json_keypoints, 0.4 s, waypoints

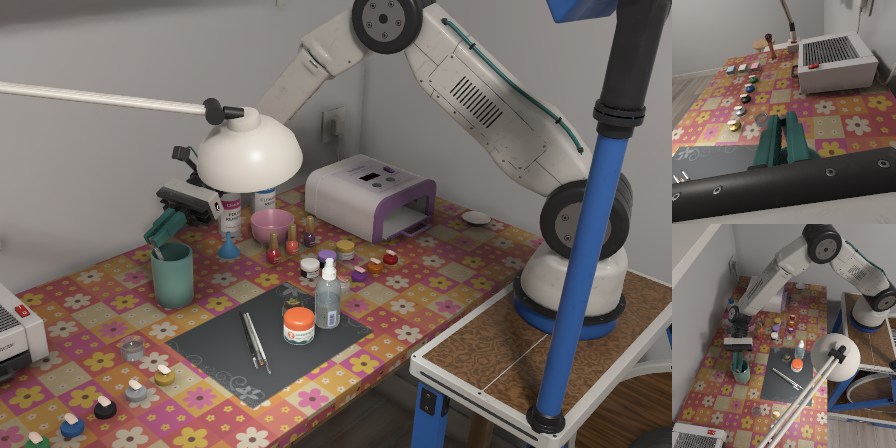R 810 387 145, -16 92 -36, 98 17 0, 8. Camera -125 968 731, 59 -67 -46, -73 -68 4
{"arm": {"points": [829.4, 276.8, 188.5, 795.9, 384.4, 145.2, 823.5, 389.4, 145.1]}}

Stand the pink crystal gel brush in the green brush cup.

{"arm": {"points": [829.2, 276.9, 189.0, 787.9, 383.0, 145.1, 831.3, 390.7, 145.1]}}
